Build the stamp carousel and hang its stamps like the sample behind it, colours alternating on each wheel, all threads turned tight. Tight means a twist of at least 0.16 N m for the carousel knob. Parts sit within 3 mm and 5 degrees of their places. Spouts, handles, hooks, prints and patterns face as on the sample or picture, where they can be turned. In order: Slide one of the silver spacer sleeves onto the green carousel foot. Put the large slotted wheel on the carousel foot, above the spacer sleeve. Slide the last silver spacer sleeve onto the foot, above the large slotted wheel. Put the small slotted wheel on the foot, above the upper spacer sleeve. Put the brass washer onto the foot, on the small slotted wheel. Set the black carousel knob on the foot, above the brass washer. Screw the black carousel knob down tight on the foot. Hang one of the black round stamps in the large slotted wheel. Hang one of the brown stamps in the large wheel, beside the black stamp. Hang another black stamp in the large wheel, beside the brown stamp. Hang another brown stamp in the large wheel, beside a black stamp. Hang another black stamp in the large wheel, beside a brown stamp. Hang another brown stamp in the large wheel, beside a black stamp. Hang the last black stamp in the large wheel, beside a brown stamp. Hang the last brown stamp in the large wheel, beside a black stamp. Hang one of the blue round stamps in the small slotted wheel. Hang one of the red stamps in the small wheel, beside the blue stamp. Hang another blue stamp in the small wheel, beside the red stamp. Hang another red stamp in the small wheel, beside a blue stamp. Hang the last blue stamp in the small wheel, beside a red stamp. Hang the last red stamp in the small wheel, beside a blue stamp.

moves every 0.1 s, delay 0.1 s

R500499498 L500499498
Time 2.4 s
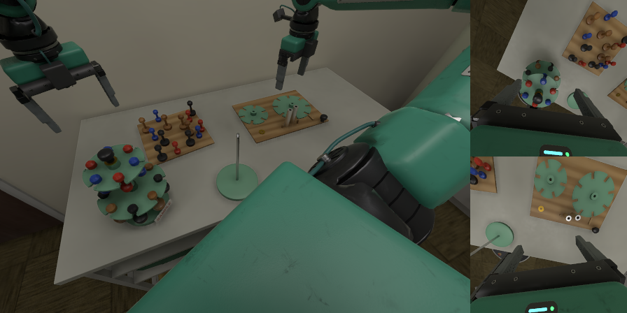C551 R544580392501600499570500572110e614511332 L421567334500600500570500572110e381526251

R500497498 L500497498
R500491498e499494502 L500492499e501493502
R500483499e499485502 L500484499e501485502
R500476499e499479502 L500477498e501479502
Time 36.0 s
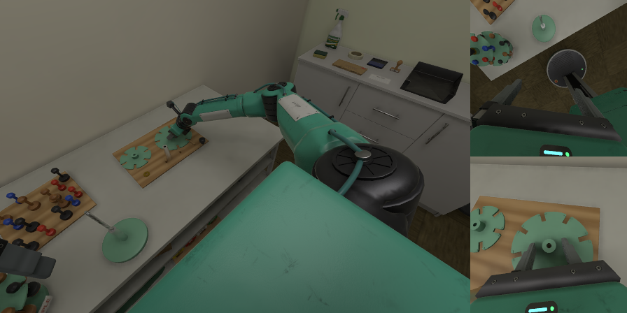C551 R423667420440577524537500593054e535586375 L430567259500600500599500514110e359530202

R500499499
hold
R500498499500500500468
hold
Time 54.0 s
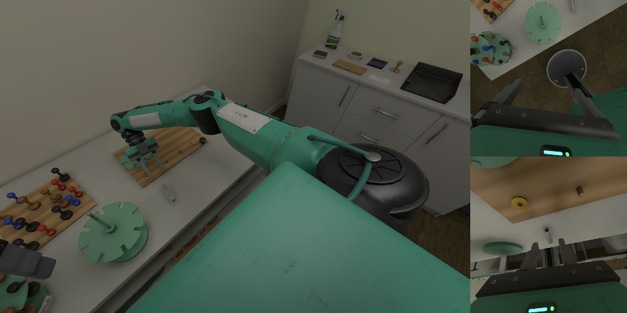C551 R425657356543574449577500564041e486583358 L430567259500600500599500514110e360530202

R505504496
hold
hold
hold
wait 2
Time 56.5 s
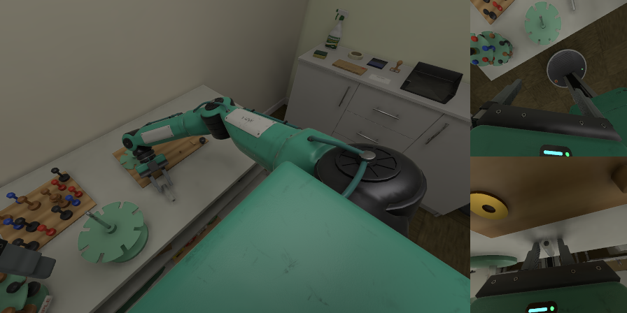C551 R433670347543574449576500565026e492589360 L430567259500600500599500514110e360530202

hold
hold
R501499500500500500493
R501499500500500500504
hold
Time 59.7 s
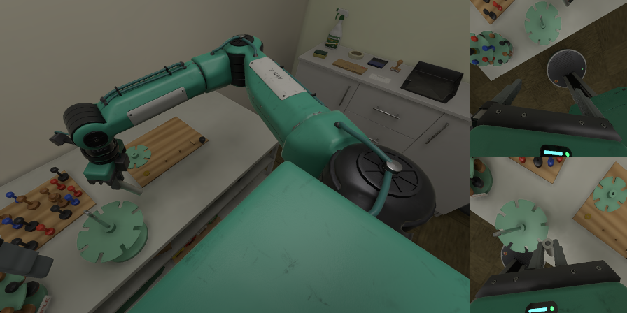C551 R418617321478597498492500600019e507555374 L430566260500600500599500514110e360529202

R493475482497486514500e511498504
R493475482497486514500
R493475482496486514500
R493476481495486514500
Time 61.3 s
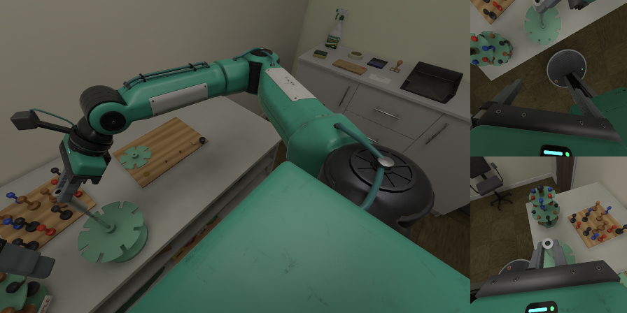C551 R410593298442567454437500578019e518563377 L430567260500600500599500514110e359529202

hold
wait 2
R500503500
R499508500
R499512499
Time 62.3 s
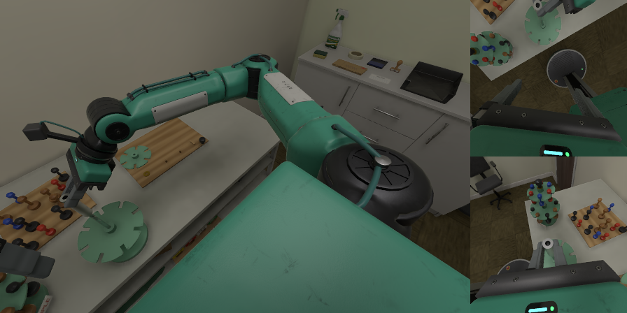C551 R409600298442567453437500578019e517567376 L430567260500600500599500514110e360529202

R501537500
R501539500
R501535500e502516497
R501527500
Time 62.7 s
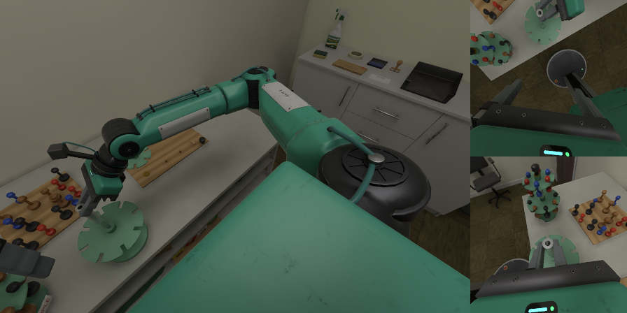C551 R409614298442567453437500578019e518576375 L430567260500600500599500514110e359530202

R501519500
R501513500
R501508500
R501503500
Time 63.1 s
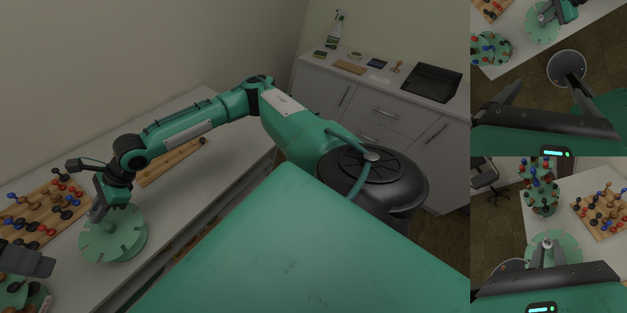C551 R409624298442567453437500578019e519580374 L430567260500600500599500514110e359530202

hold
hold
R501499500500500500523
hold
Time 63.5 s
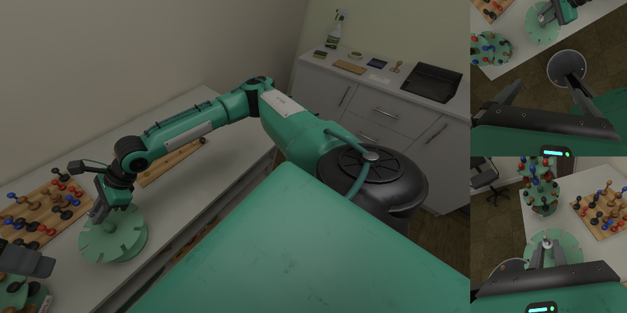C551 R409625298442567453437500578019e519581374 L430567260500600500599500514110e359530202

hold
hold
R504496502
R509490506
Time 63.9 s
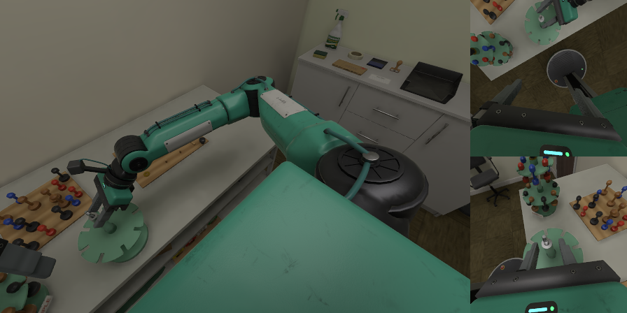C551 R409625298442567453437500578042e519581374 L430567260500600500599500514110e359530202

R514484511
R518480517500501500500
R515486524501502500512
R506498531501504499500
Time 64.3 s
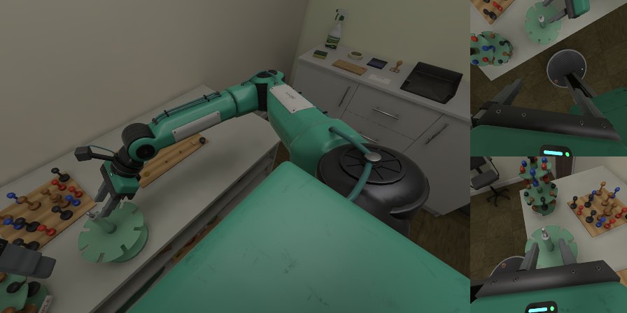C551 R415618305442567454438500579042e526577376 L430567260500600500599500514110e359530202

R497509539501506498500
R491516546501508498500e509501501
R489520549501509498500e505503500
R489521550501509498500e504503500
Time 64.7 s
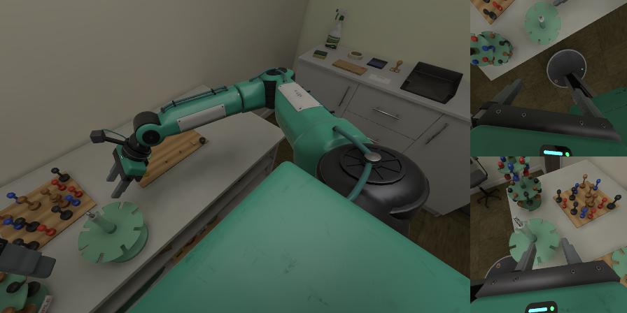C551 R413623322439569460446500584054e532576378 L430567260500600500599500514110e359530202

R490521550502509498500
R490521550502509498500
R490522550501509498500
R489521550501509498500
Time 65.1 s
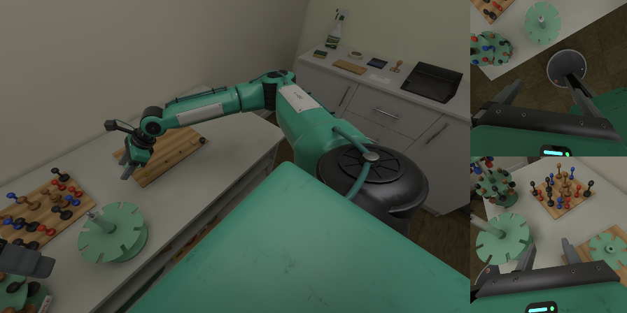C551 R409631340438571468455500589054e533578377 L430567260500600500599500514110e359530202

R489521550501510498500e490505498
R489520549502510498500
R490520549502509498500
R490521549501509498500
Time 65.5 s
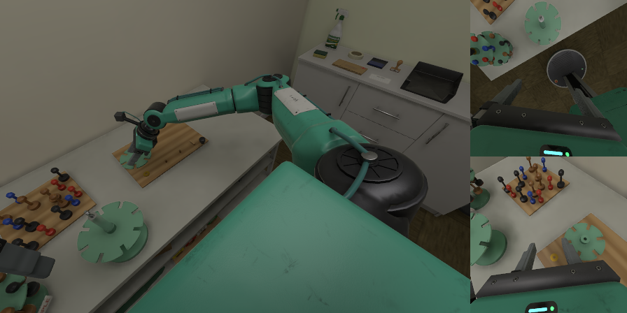C551 R403641364436574479469500595054e530580376 L430567259500600500599500514110e359529202

R490520546501509498500
R490519541501508498500
R490517531501506498500
R489516521501504499500e478507492
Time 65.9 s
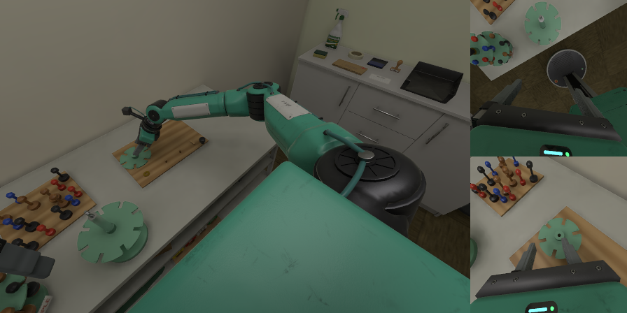C551 R399650383437576487480500598054e524585374 L430567259500600500599500514110e359529202

R490514510500503500500
R492511502
R495506499
R498501499501500500500
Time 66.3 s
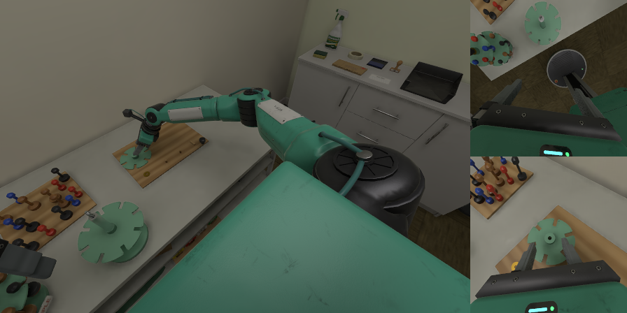C551 R394656387437576489483501599054e517588371 L430567259500600500599500514110e360530202

R500499499
hold
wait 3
R500498498
hold
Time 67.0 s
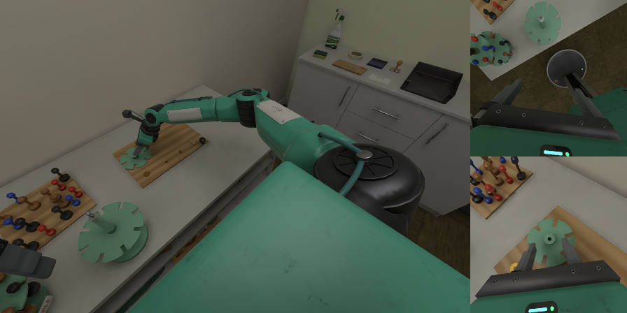C551 R394657387437577489483500599054e516589371 L430567259500600500599500514110e359530202

hold
hold
R498505499
R494511499
R492515498
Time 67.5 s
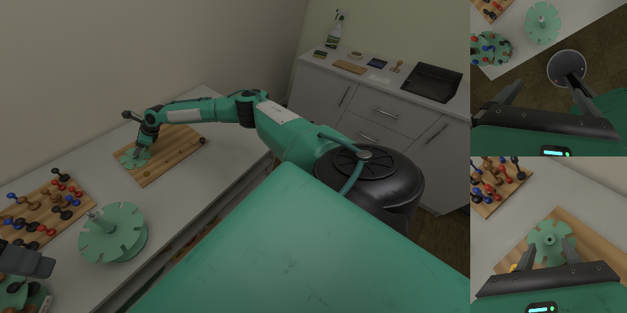C551 R393658387437577489483500599054e515589371 L430567259500600500599500514110e359530202

R491516498
R490515497
R490513498
R493509498
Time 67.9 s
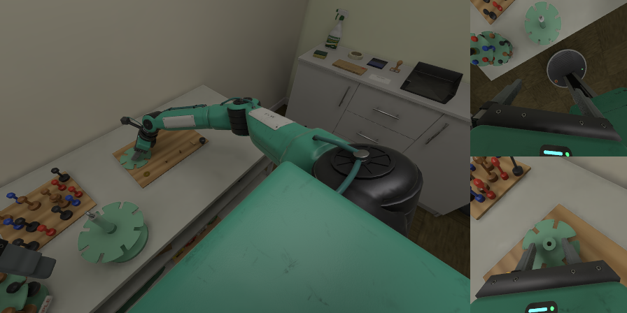C551 R389665386437576489483500599054e510593367 L430567259500600500599500514110e359530202

R496506498
R498502499
hold
hold
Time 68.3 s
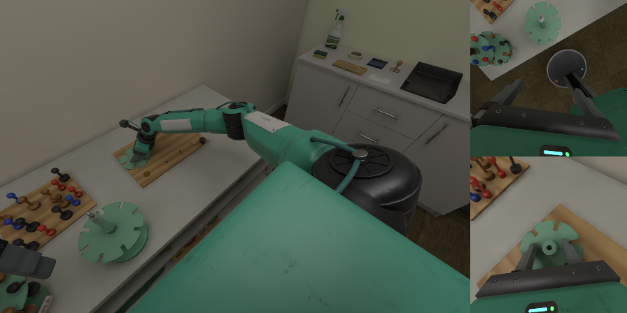C551 R387667386437577489483500599054e506596364 L430567259500600500599500514110e360530202

R501498499500500500468
hold
hold
hold
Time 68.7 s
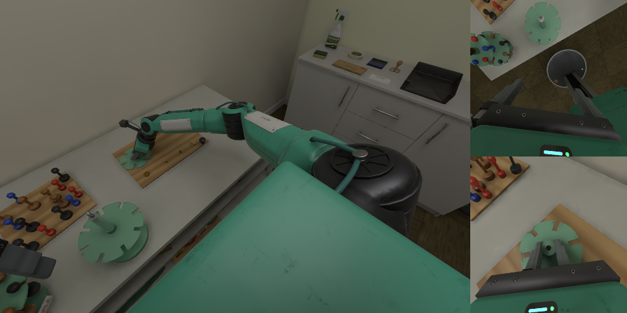C551 R387667386437577489483500599026e506596364 L430567259500600500599500514110e360530202

hold
R501499499500500500494
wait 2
R501489499
R501479499e501488506
R501470495e505482510
R504467489500498500500
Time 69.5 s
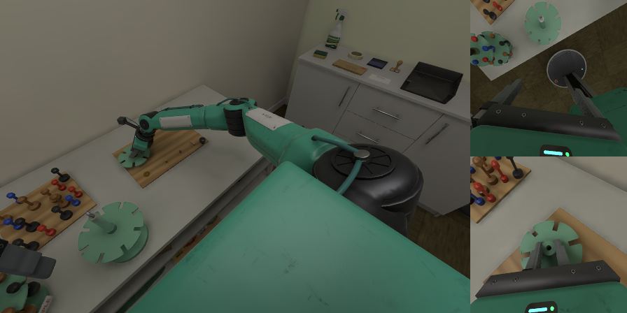C551 R387662386437577489483500599026e507593366 L430567259500600500599500514110e360530202

R506465476500496500500
R509465465500494500500
R510466457500492500500
R511465455500492500500e512482509
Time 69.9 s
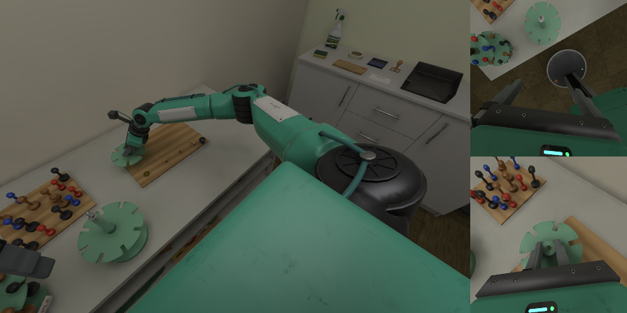C551 R390648375438577486477500597026e513585371 L430567259500600500599500514110e360529202

R511465454500492500500e510480508
R511465454500492500500
R511465454499492500500
R511464455499492500500
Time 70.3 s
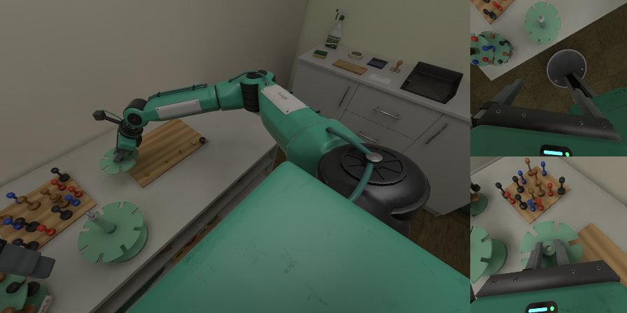C551 R394634357440577479467499594026e519577375 L430567259500600500599500514110e360530202

R511465455500492500500
R511464455500492500500e498485502
R511465453500492500500e497483502
R511466453500492500500e495484501
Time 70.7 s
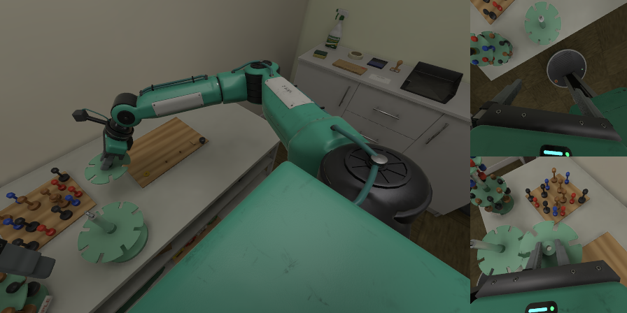C551 R399620338442577472456500590026e520571376 L430567259500600500599500514110e359530202

R511468452499491500500e493486500
R512470452499491500500
R513475450500492500500
R513480449500493501500
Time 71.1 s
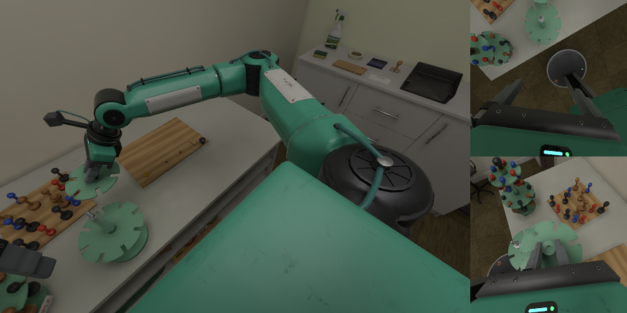C551 R403608319446577465446500584026e518564377 L430567259500600500599500514110e359530202

R512486453500493500500
R510492461500494500500e486496496
R507499471500496500500e489498497
R505507481500497500500e493503498
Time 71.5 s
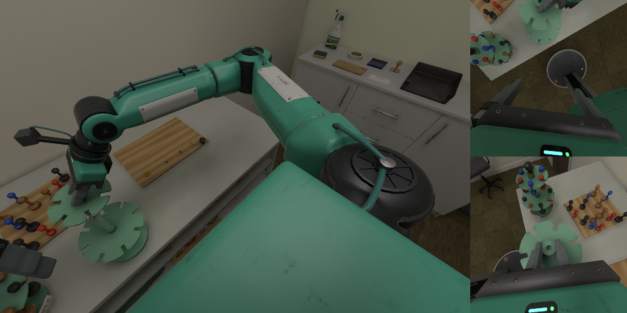C551 R408604301449577461439500579026e513562376 L430567260500600500599500514110e359530202

R504511490
R502510497
R501505500
R501501500
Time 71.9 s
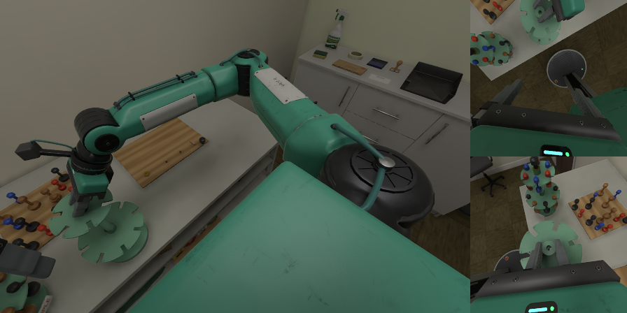C551 R409608297450577460437500578026e511563375 L430567260500600500599500514110e359530202

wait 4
R501500500
hold
R502499500
hold
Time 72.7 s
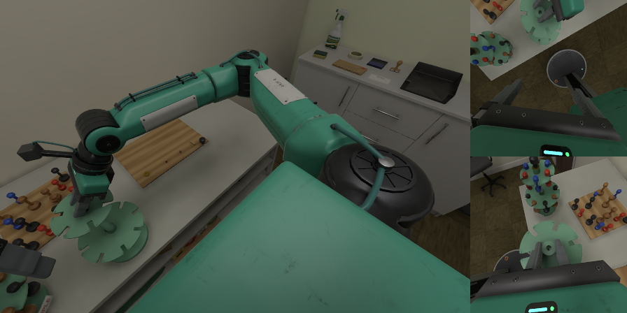C551 R409608297450577460437500578026e511564375 L430567260500600500599500514110e359530202

hold
R500503499
R500508499
R500511499
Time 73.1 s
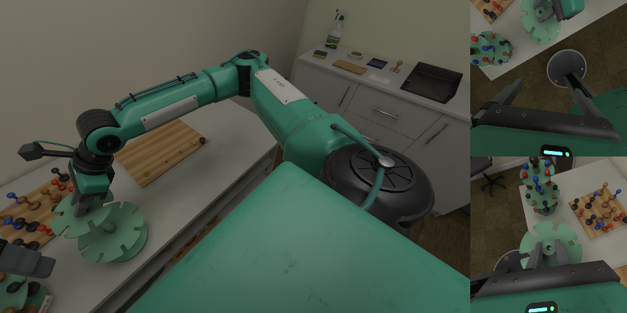C551 R409608298450577460437500578026e511564375 L430567260500600500599500514110e359530202

R501510499
R501509499
R501508499
R501508499
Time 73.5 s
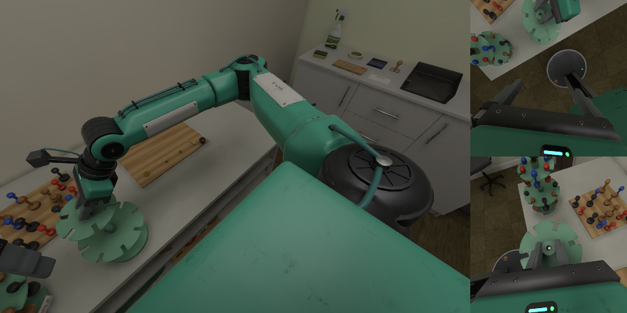C551 R408613297450577460437500578026e511567374 L430567260500600500599500514110e360530202

R501509500
R502508500
R501506500
hold
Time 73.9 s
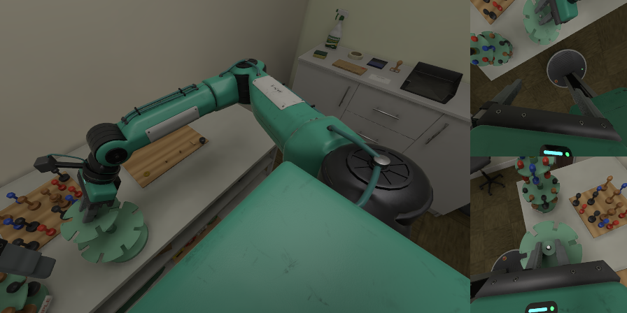C551 R408617297450577460437500578026e511569374 L430567260500600500599500514110e360530202

R502500499
hold
hold
R501500499500500500524
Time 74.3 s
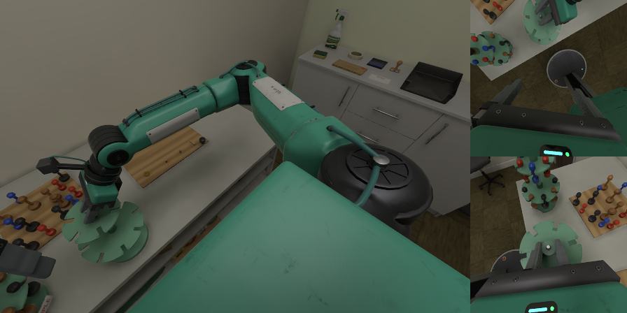C551 R408618297450577460437500578026e511570374 L430567260500600500599500514110e360530202

hold
hold
R501499500
R502498500
R506492503
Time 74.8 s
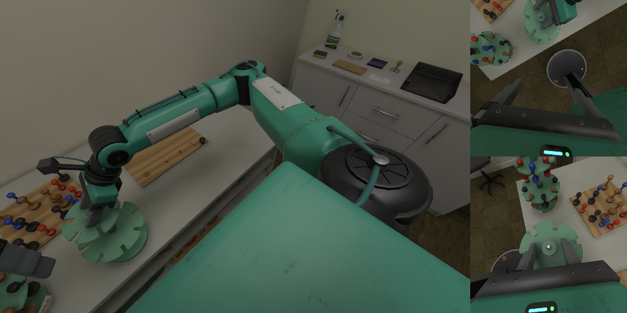C551 R408618297450577460437500578050e511570374 L430567260500600500599500514110e359530202

R510485507e511490505
R514479513500501500500e517485507
R516478518501502499493
R511487525503504496500
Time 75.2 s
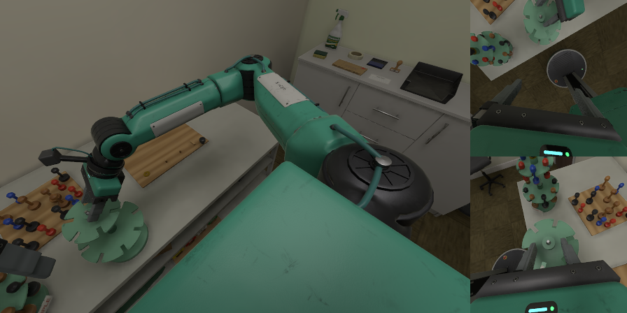C551 R412613300450577460438500578050e515566376 L430567260500600500599500514110e360530202

R504499532504506494500
R497511540506509491500
R495518546507511489500
R494521547507512488500
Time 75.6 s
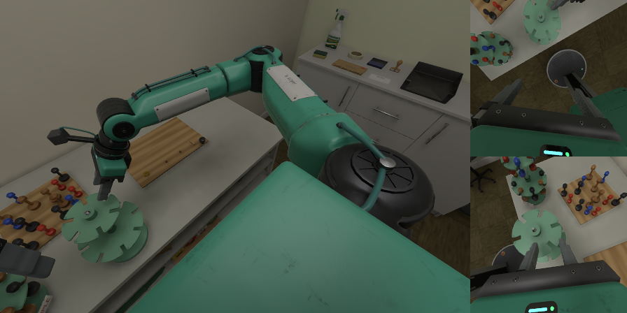C551 R414612314453583469445500583043e520562378 L430567260500600500599500514110e359530202

R494524546507512487500e487495497
R494527544507512487500e484497496
R494529541506512487500e482499495
R495532539505512487500
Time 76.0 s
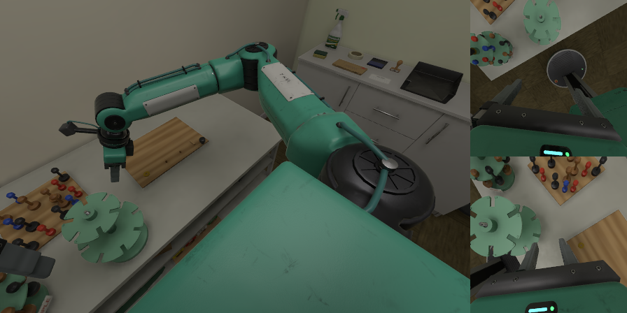C551 R411622333466593484460501591043e515560376 L430567260500600500599500514110e359530202

R494534538505512487500
R495536536504512486500
R495535534504512486500
R496534531503511488500
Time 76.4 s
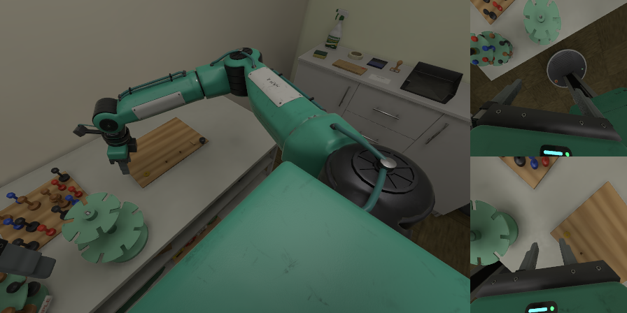C551 R408637350483598495476501597043e506563373 L430567259500600500599500514110e359530202

R496531526502510490500e473514486
R498528519502507492500e477512487
R499524511502504495500e484511490
R500519505
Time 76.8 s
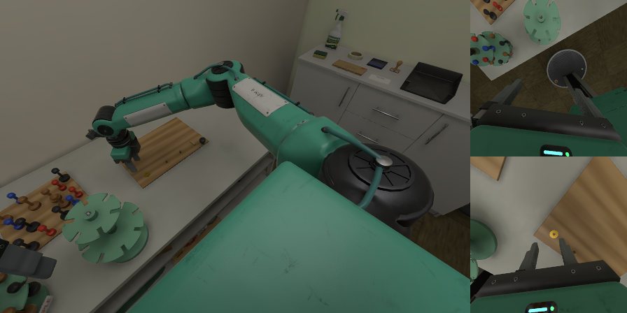C551 R406651361498600499490500599043e496568368 L430567259500600500599500514110e360530202

R500512501500501500500
R500504500
R501501499
hold
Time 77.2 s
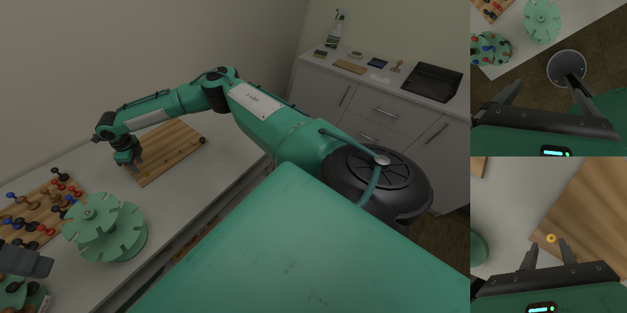C551 R406656362500600500492500600043e494571366 L430566259500600500599500514110e360529202

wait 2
R504505502
R507511503
R508516503
R506517503
